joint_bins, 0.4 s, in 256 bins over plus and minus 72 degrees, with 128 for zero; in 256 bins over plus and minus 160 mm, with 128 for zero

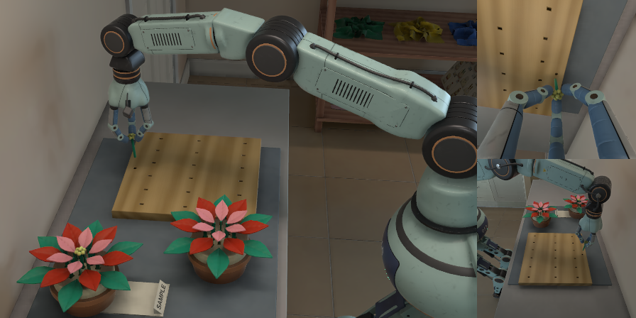R joints 19 59 35 3 77 -1, 641 -219 131, 0 0 -100, 95 -32 0, 17, tips 0 -15 148, 16 9 148, -14 9 148. Torso joints 254. Base. Camera 318 1021 976, 5 -81 -59, -100 -7 2

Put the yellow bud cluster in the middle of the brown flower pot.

124 107 165 128 110 128 4 128 128 128 128 128 128 128 128 128 128 128 128 128
